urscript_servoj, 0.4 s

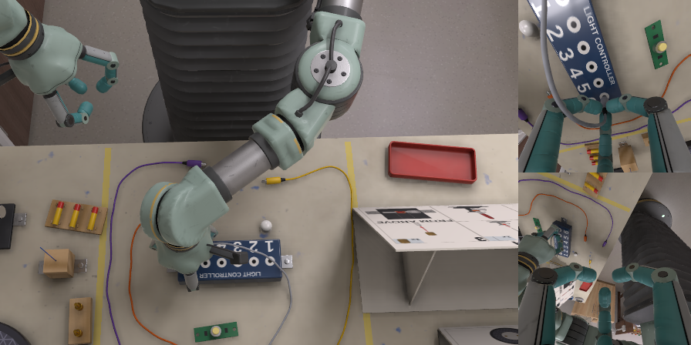R joints 99 57 -74 120 -100 109 43, 397 -198 283, 0 34 -94, -99 16 6, 25, tips 0 -21 132, 18 10 132, -18 11 132. L joints 83 -7 -90 47 -128 102 34, 587 -74 61, 1 -1 -100, 98 18 1, 7, tips 0 11 132, 8 -8 132, -12 -5 133. Torso joints 366. Base. Camera 840 8 1055, -38 4 -92, 3 100 3
servoj([1.7287, 0.9879, -1.2851, 2.0920, -1.7498, 1.8946, 0.7423]) # right
rq_move(209) # right
set_thumb([0.000, -0.021, 0.132]) # right
set_index([0.018, 0.010, 0.132]) # right
set_middle([-0.018, 0.011, 0.132]) # right
servoj([1.4415, -0.1305, -1.5697, 0.8232, -2.2405, 1.7837, 0.5878]) # left
rq_move(242) # left
set_thumb([0.000, 0.011, 0.132]) # left
set_index([0.008, -0.008, 0.132]) # left
set_middle([-0.012, -0.005, 0.133]) # left
set_torso([0.366])
set_base([0.000, 0.000, 0.0000])

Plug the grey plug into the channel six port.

servoj([1.7283, 0.9876, -1.2862, 2.0891, -1.7503, 1.8947, 0.7395]) # right
set_index([0.017, 0.010, 0.132]) # right
set_middle([-0.018, 0.011, 0.133]) # right
servoj([1.4304, -0.1342, -1.5720, 0.8137, -2.2428, 1.7725, 0.5880]) # left
rq_move(255) # left
set_thumb([0.000, -0.004, 0.120]) # left
set_index([-0.012, 0.006, 0.112]) # left
set_middle([0.012, 0.008, 0.109]) # left
set_base([0.000, 0.000, -0.0002])
